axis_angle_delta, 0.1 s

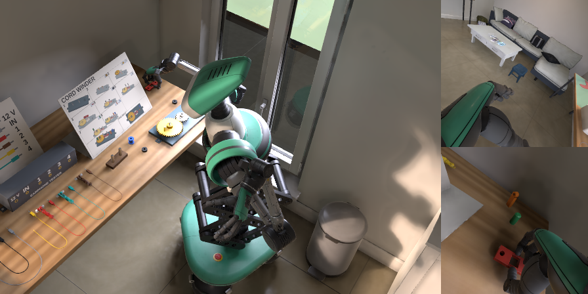R 328 -584 3, 8 6 -100, 73 -68 2, 13, tips 17 27 107, 18 66 108, 6 44 64, -10 41 57, -21 41 52. L 221 502 349, 85 -1 -53, 8 -99 15, 96, tips 15 12 123, 21 -106 124, 4 -106 125, -13 -107 122, -28 -104 102. Base. Camera 460 1377 1613, -18 -67 -72, -98 18 8

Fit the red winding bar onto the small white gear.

right position: 0.0 0.0 1.1; gripper: 0.0; thumb: 0.0 0.5 -0.2; index: 0.1 -0.7 -0.3; middle: 0.0 0.1 -0.1; ring: -0.1 0.1 -0.1; little: 0.0 0.0 0.0
left position: 0.0 0.0 0.0
base: 0.0 0.0 0.0
